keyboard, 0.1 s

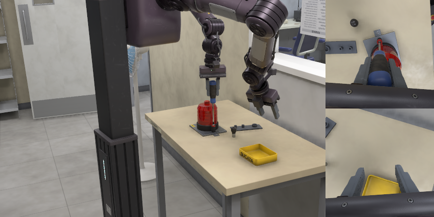R 380 531 1513, 36 86 35, 70 0 -72, 55. L 192 505 1752, 0 100 0, -100 0 1, 29. Base. Camera 1476, -2 31 95, 100 5 0

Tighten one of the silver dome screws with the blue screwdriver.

L> r4 w1 q2 x29
